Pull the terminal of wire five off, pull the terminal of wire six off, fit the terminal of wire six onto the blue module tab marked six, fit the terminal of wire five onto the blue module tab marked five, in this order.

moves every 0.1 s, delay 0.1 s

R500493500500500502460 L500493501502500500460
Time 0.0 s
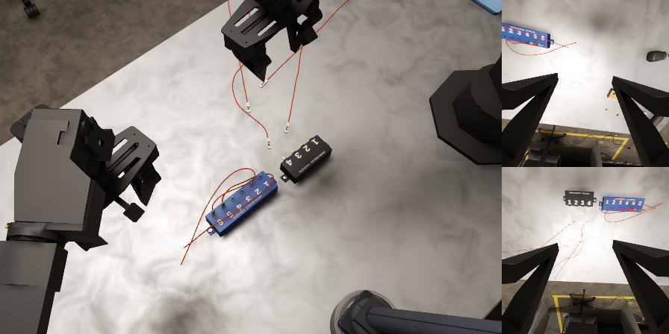C565 R508641355501600500433501426066 L459651301500600498432499427066

R504498498500501503460 L506498504502501500460
R511507496499502504460 L516507510503502500460
R519521493499503505460 L530518518503503500460
R525531491499504505468 L542526524503505501468
R528540490499505505500 L549531527503505501500
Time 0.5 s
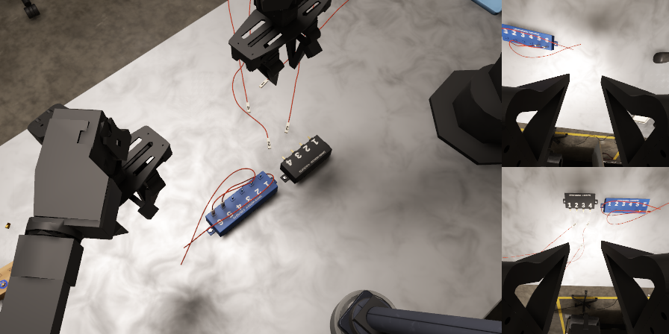C565 R511648354501600500431501428033 L464655304500600499431499428034

R528547491499505504500 L551531528504506501500
R528549491499505504500 L550532528504505501500
R527551491499505504500 L549532528504505501500
R522539492499504504500 L539534525504504500500
R514521494 L526535521
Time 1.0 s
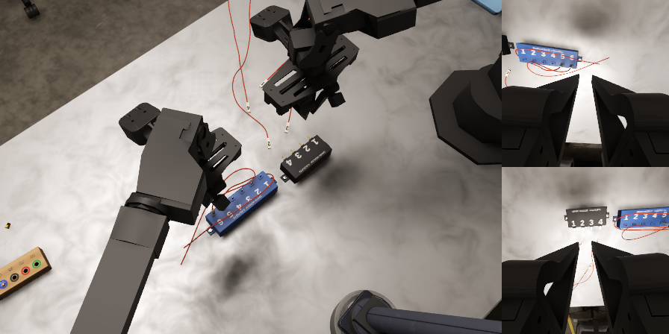C565 R522670350500600500425500434015 L484671313498600500426499433015

R506504497 L512528515
L503514511
L500504506503500500500
R499492499 L499499503
hold
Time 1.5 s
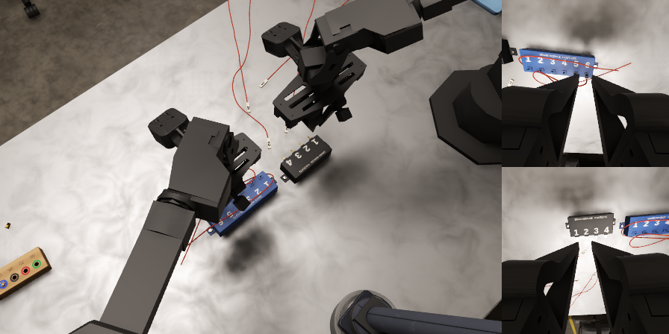C565 R525675350499600500424499435015 L488681317498600502424500435015

hold
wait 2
L497511501500503499500
L494525501500505498500
L491531505500505497500
L489526509
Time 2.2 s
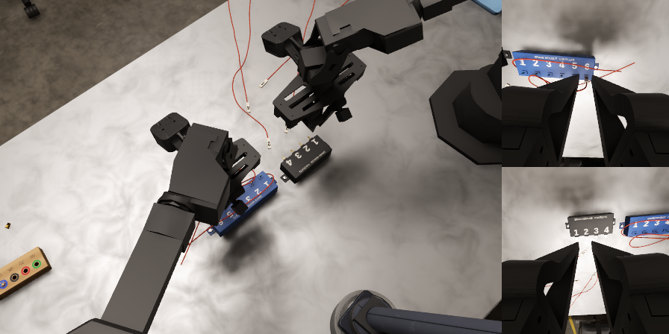C565 R525675350499600500424499435015 L488686317499600502422500438015

L491515512
L494506512502500499500
L498499511
hold
L501492508
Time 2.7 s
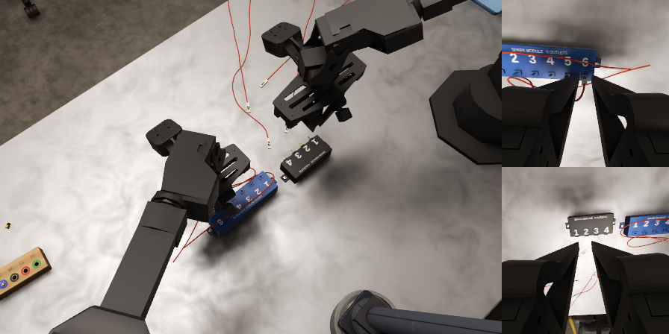C565 R525675350499600500424499435015 L485693320500600501421501439015

hold
hold
hold
L501493506503500499485
hold
hold
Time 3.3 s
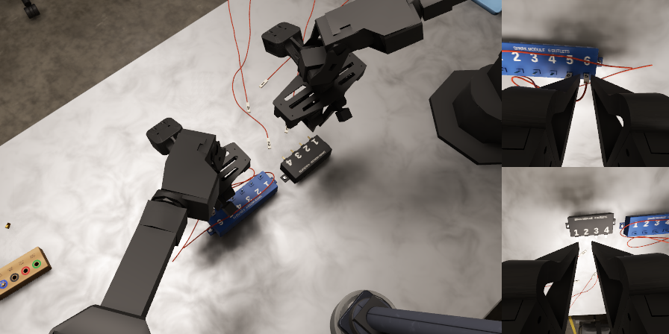C565 R525675350499600500424499435015 L485693320500600502421501439008

L502493505
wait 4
L502480506504500499500
R497492497 L502468506505500499500
R487494490 L502460506
R474497480500499502500 L499454504
R460499468 L486452493
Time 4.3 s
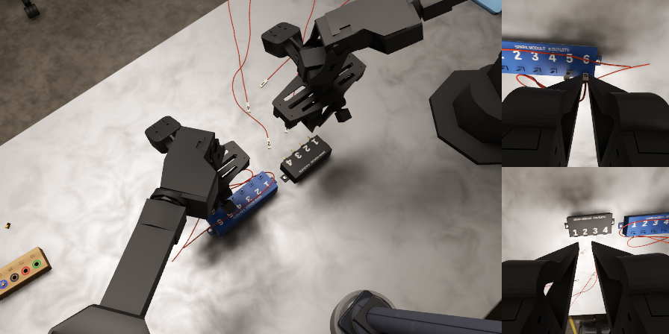C565 R523675349498600500424498435015 L484691320500600501421500438005

R452500460 L470458480505500499500
R448499455 L451469470
R447499454500498502500 L439478466503499500500
R446500453 L435483464
R447502454 L436486462
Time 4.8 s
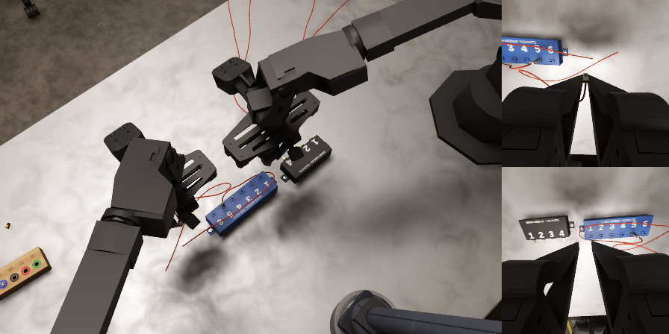C565 R505677333499600500425499434015 L470682310500600501421501439005

R453507459 L438488462
R463511466 L442489465
R476507478 L458490475503499500500
R486501488 L477490487
L493490496
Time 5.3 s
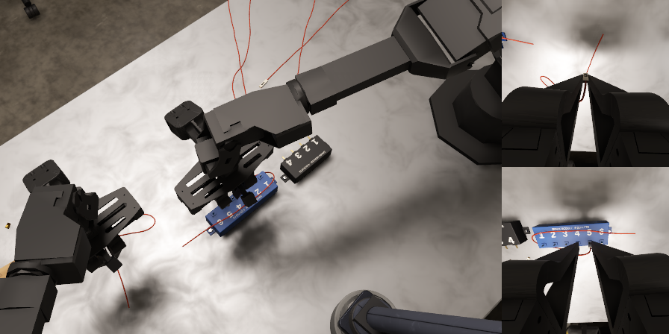C565 R490683320499600501426500433015 L447682296500600501421501438005

hold
hold
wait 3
R496504500499500501500
R496516503499500500500
R493522506
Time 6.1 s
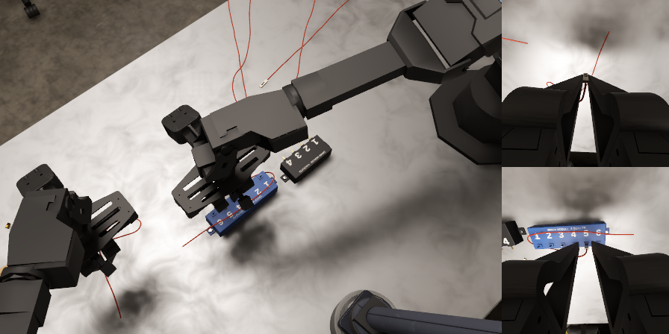C565 R489685319499600500426500433015 L446682296500600501421501438005

R491521510
R490513510499501501500
R490505507
hold
R494496500499500502500
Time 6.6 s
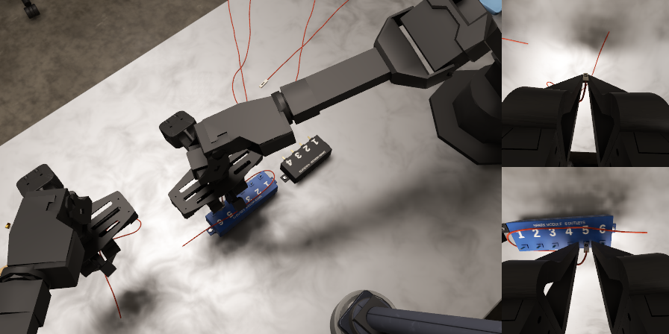C565 R487693322500600500425500433015 L446682296500600501421501438005

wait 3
R494491500
R493490500499500503485
R493489500
hold
hold
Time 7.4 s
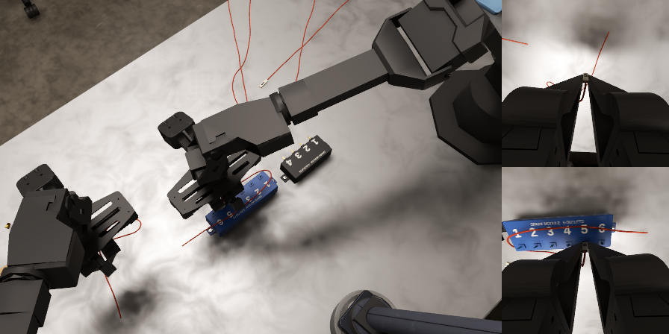C565 R487693322500600500426500433006 L446682296500600501421501438005

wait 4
R495478499498500504500
R495467499498500505500
R495459498
R495454498
R493460496498500504500
R490472493498501504500
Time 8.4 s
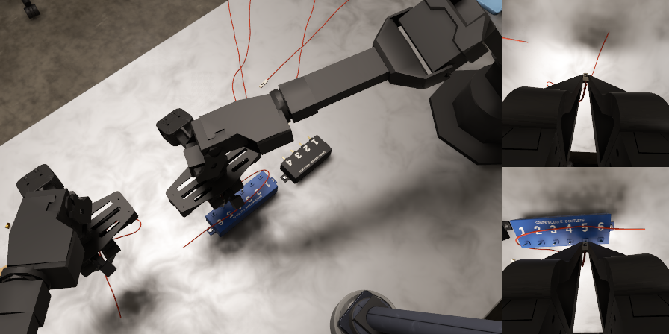C565 R487689322501600500426501433005 L446682296500600501421501438005

R486484491
R485493489499500502500
R489499489
R494499489
R498500491
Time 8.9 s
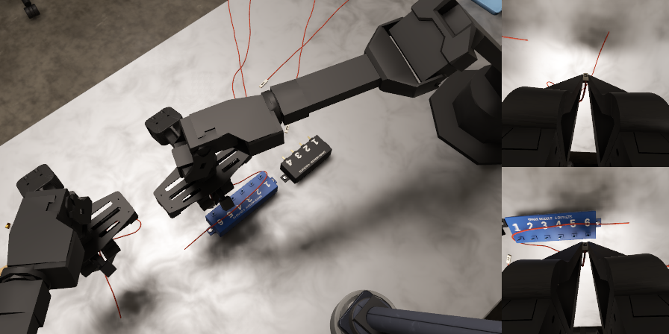C565 R483687320500600500425500433005 L446682296500600501421501438005

R500501493499500501500
R499500495
R500500497
R500498498
hold
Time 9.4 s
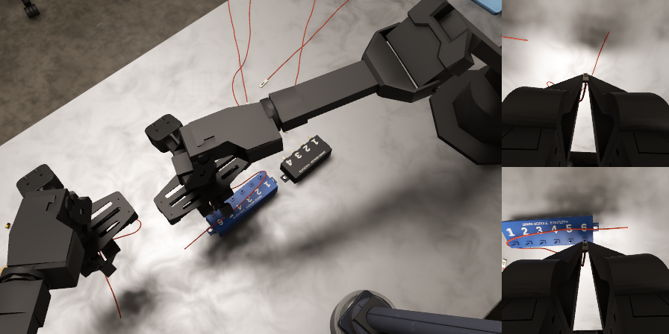C565 R483689318500600500425500433005 L446682296500600501421501438005

hold
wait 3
R498497500
R498499501
R498500502
R498499502
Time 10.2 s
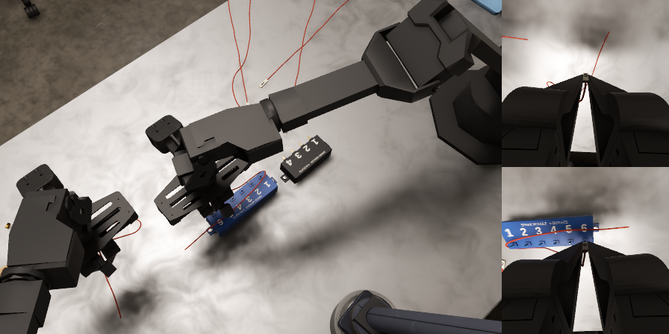C565 R483690318500600499425499433005 L446682296500600501421501438005

hold
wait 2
R498497500
R498499500
R497500500
R497500500
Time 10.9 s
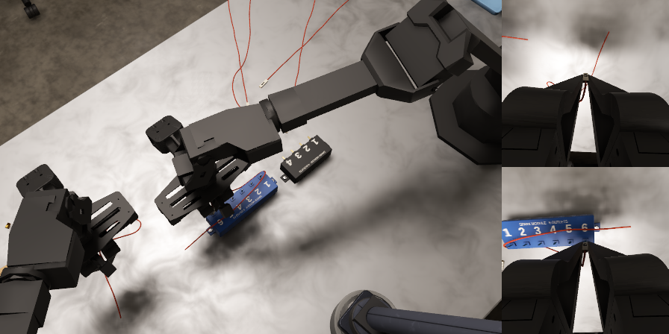C565 R483691318500600500425500433005 L446682296500600501421501438005

R497500500
R498500499
hold
hold
hold
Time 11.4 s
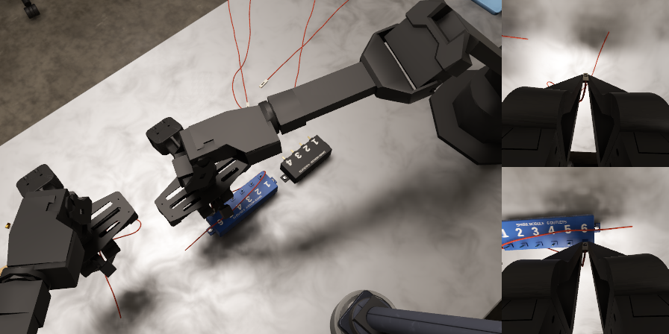C565 R483692318500600500425500433005 L446682296500600501421501438005

R500505500500500500500
R502511501500500499500
R504516503501500498500
R505520504501500497500
R505520504
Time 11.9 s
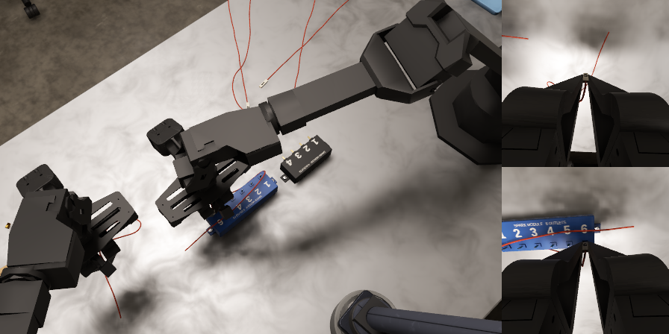C565 R483693318500600499425499433005 L446682295500600501421501438005

R506519504502500496500
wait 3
R500500502500500500500
R496483500499501503500
R494478499498501505500
R493476499
R492475498498501506500
hold
R493479498498500505500
R495483498499499503500
R495484498
hold
hold
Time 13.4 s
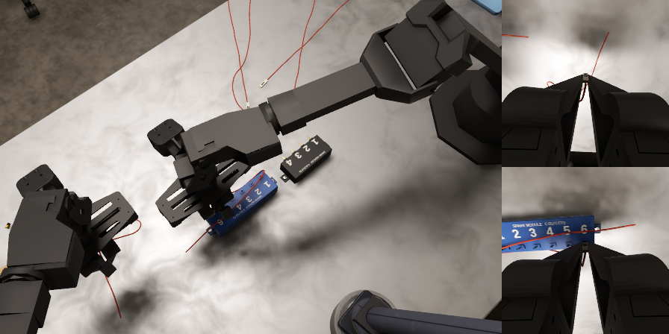C565 R483693318500600499425499433005 L446682295500600501421501438005

R495484498499500503510
hold
R496485498
R496487498
R500482494
R506473488
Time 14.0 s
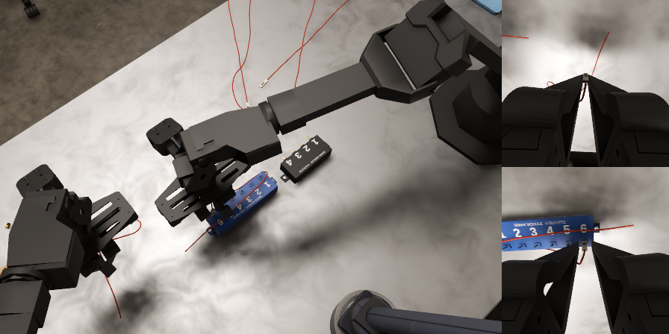C565 R483692318500600499425499433015 L446682295500600501421501438005

R516463484 L508490507
R527454485498499504500 L521491516
R535453498498499505500 L538491526502500500500
R540462520 L552492534
R543472540499500505500 L560491537
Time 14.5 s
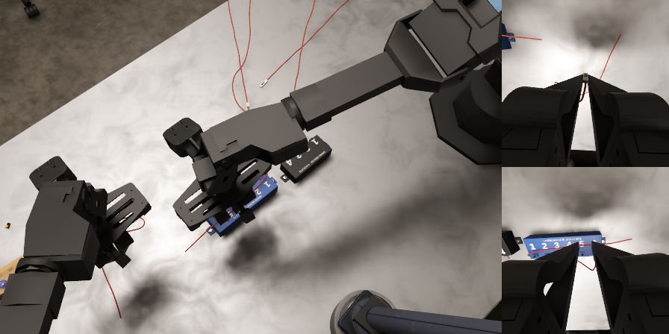C565 R492685315500600500426500433015 L453681300500600502422501438005

R544478551 L563490538
R544481556 L563489537
R545483556500500504500 L561490535
R546484554500500504540 L558492533
R547485552500500504540 L552497531
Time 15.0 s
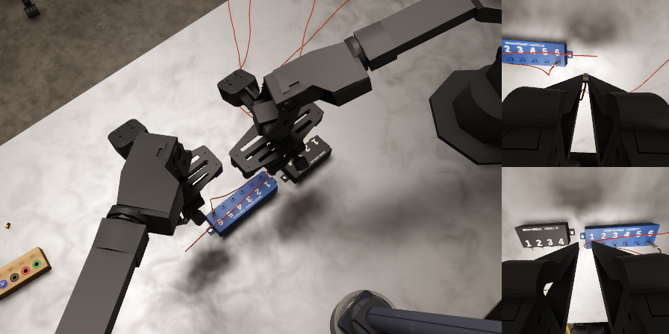C565 R511681335499600500426499433016 L477680313500600501422501438005

R539487542500500504540 L541504529
R525489527500500504536 L527510529
L512512525
L500510519
R500492501499500503500 L494506512
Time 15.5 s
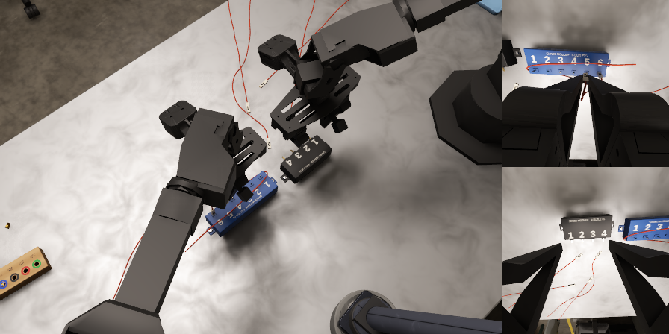C565 R523680348498600501426499433061 L490685323500600501421500439005

L492505507502500500500
L493503504
L495502502501500500500
L498499501
hold
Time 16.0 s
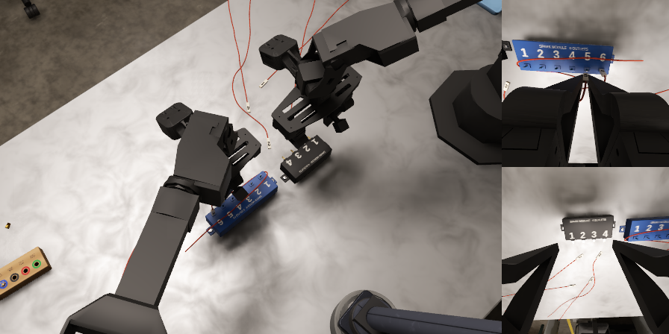C565 R524680348498600501426499433065 L488689324500600501421500439005

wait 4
L500497500
L501497499
hold
hold
hold
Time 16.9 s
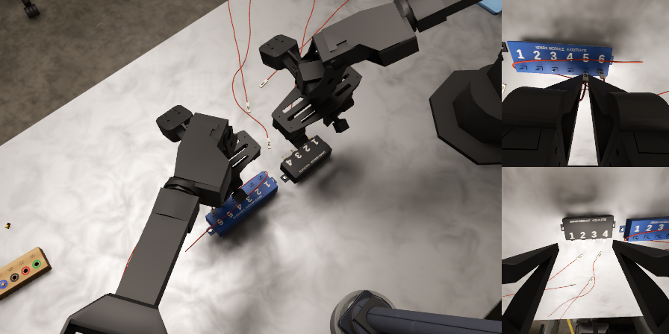C565 R524680348498600501426499433065 L488690324499600500421500439005

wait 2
L502495501
L502496501
L501498501
L501499501
L501500501
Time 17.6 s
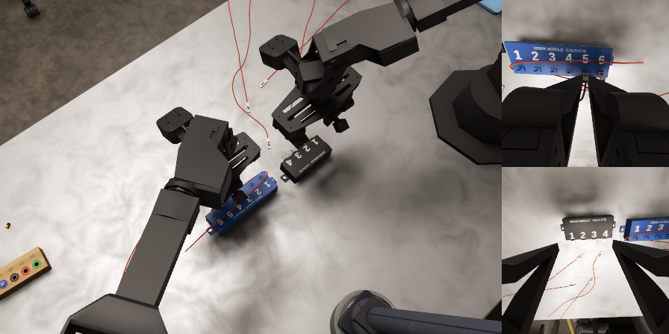C565 R524680348498600501426499433065 L488691324500600501421500439005

L501500500
hold
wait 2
L500504498500500501500
L500510495499500502500
L499516493498500502500
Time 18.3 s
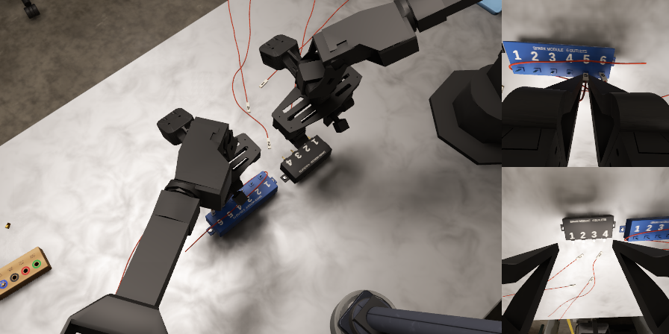C565 R524680348498600501426499433065 L488692324500600501421500439005

L498520492497501502500
L498521492496501502500
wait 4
L500501498499501501500
L501486503503501500500
L502480505504501499500
L502477506505501499500
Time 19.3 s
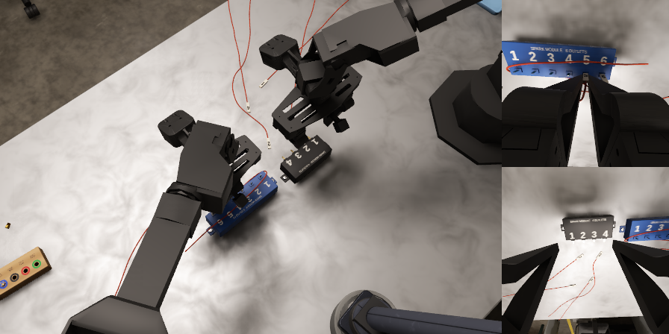C565 R524680348498600501426499433065 L488693324499600502421500439005

L502476506
L502477506
L502481505504501499500
L501485504503500499500
L501486504
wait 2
L499499500500500500500
L497510497498500500500
L496513496497500501500
L496511497498500501500
L498499500500500500500
L500486504502500499510
L501484505503500499508
L501483505
hold
R497491500 L502484505
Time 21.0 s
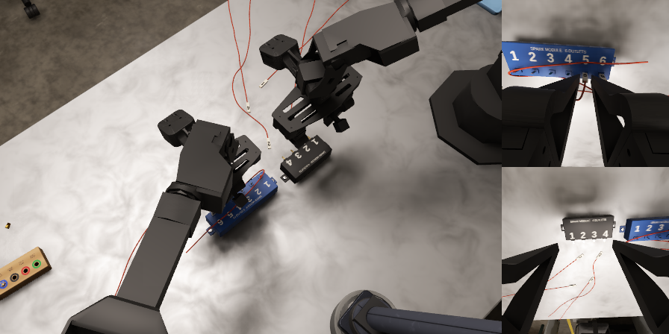C565 R524680348498600501426499433065 L488692324499600502421500439013

L505481501
L508476497
L512469491
L515460487
L513450491505500499500
L507445496505500498500
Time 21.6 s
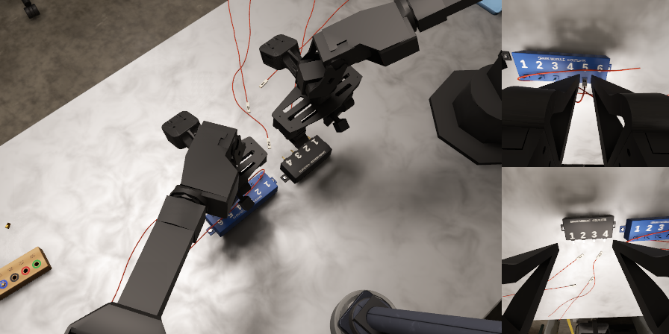C565 R524680348498600501426499433065 L491688321499600502421500439013

L492445496504500499500
L479447494504500499540
L472450492504500499540
L472456492504499499540
L480466493503499499540
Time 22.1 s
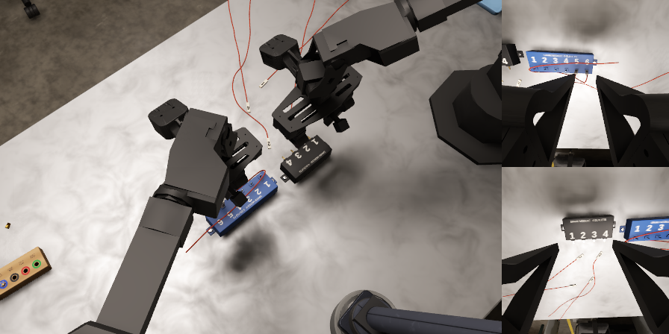C565 R524680348498600501426499433065 L487675317499600502421500439030

hold
hold
hold
hold
hold
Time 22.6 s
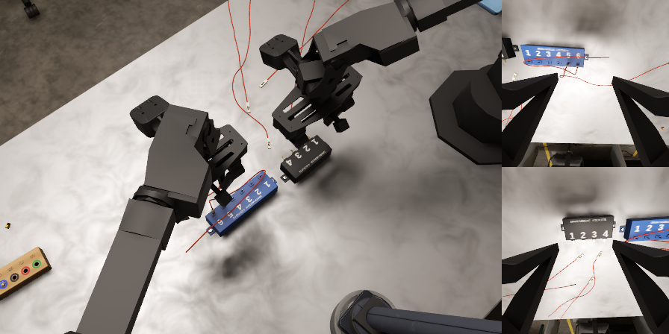C565 R524680348498600501426499433065 L483672316499600502421500438066

hold
hold
hold
hold
hold
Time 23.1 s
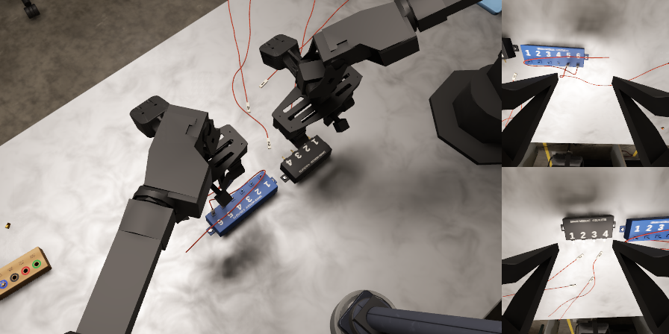C565 R524680348498600501426499433065 L483672316499600502421500438066

hold
hold
hold
hold
hold
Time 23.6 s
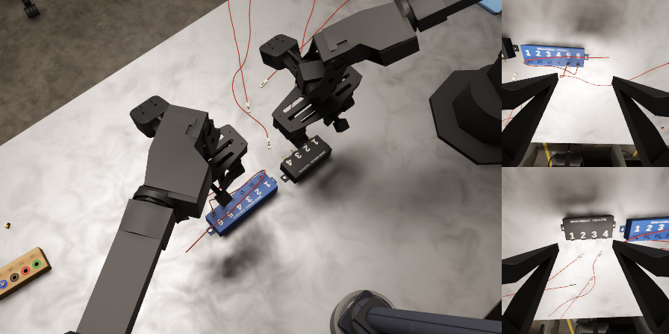C565 R524680348498600501426499433065 L483672316499600502421500438066

done
